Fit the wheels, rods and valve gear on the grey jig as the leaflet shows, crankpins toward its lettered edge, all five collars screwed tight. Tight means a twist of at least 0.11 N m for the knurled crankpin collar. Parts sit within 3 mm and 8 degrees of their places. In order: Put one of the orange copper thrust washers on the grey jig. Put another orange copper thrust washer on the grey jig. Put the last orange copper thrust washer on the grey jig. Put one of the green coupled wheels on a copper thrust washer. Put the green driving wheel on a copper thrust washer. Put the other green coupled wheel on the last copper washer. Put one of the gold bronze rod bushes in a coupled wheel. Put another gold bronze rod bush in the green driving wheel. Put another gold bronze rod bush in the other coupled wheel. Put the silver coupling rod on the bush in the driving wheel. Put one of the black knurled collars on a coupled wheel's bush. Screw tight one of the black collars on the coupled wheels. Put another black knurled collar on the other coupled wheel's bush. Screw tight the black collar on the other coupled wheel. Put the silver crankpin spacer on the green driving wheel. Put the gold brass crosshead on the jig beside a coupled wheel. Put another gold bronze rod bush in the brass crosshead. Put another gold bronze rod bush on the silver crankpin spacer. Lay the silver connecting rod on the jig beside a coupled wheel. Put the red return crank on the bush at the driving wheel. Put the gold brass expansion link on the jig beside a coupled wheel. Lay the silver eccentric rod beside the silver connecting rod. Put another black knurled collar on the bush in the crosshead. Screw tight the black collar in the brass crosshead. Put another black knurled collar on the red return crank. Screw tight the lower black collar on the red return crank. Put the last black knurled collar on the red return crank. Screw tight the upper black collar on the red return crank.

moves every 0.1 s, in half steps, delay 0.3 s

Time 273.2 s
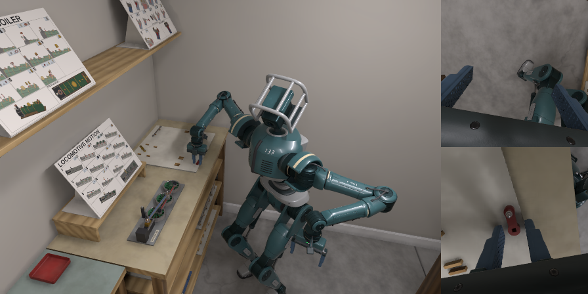C532 R472771633499600500595501468029e512693692 L594769463500600500416500554110e666705484

hold
R500500500
hold
hold
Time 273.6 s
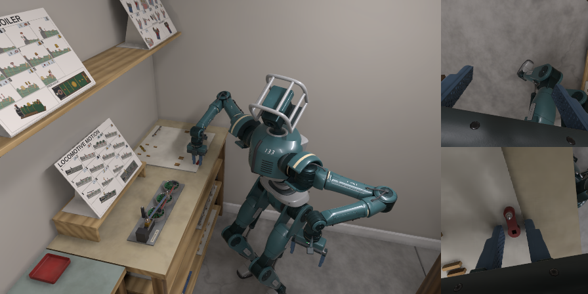C532 R472772633499600500595501468022e512693692 L594769463500600500416500554110e666705484

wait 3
R500494500
R500484500
R499456498500494500500
R494426490500484500500
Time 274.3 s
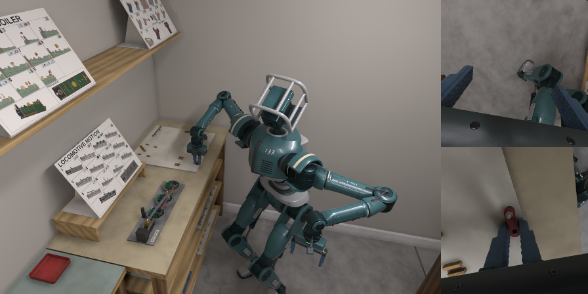C532 R472771633499600500595501468016e512693692 L594769463500600500416500554110e666705484

R485402471500470500500
R477400448500456500500
R464424418500444500500
R456458395501436498500
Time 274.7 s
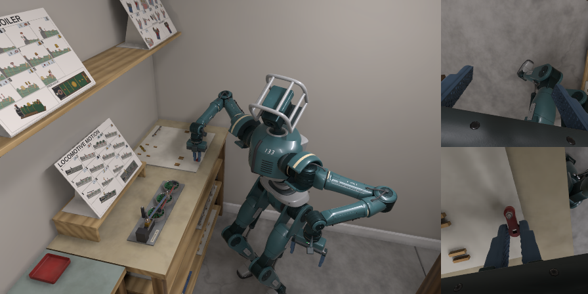C532 R471763632499600500596501473016e514692692 L594769463500600500416500554110e666705484

R451484383501432498500
R450498385500432500500e376554407
R453500388499430502500e398542402
R455500389498430501500
